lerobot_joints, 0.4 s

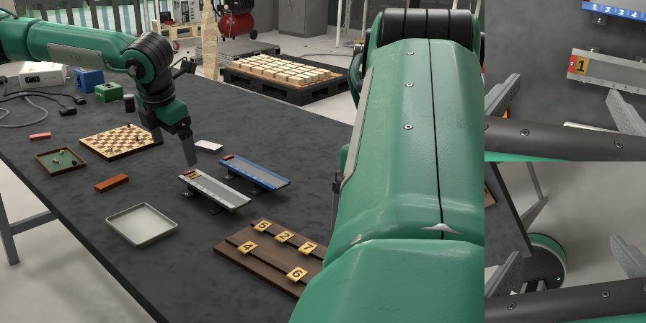R joints 109 61 -97 99 -80 98 -143, 575 -386 999, 0 0 -100, 0 -100 0, 110. L joints 96 39 -96 99 -102 88 -113, 646 205 902, 23 15 -96, 13 -98 -12, 109. Torso joints 529. Camera 255 -604 1297, 51 74 -44, 81 -58 -2
{"right_j1.pos": 108.9, "right_j2.pos": 61.4, "right_j3.pos": -97.0, "right_j4.pos": 98.5, "right_j5.pos": -79.7, "right_j6.pos": 98.1, "right_j7.pos": -142.7, "right_grip.pos": 100, "left_j1.pos": 96.1, "left_j2.pos": 38.9, "left_j3.pos": -96.0, "left_j4.pos": 99.4, "left_j5.pos": -101.8, "left_j6.pos": 87.8, "left_j7.pos": -112.7, "left_grip.pos": 99, "t1.pos": 529.0}

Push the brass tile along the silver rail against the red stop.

{"right_j1.pos": 108.8, "right_j2.pos": 61.3, "right_j3.pos": -97.0, "right_j4.pos": 98.5, "right_j5.pos": -79.7, "right_j6.pos": 98.0, "right_j7.pos": -142.7, "right_grip.pos": 100, "left_j1.pos": 97.0, "left_j2.pos": 39.4, "left_j3.pos": -95.4, "left_j4.pos": 102.1, "left_j5.pos": -100.8, "left_j6.pos": 89.4, "left_j7.pos": -110.8, "left_grip.pos": 99, "t1.pos": 529.0}
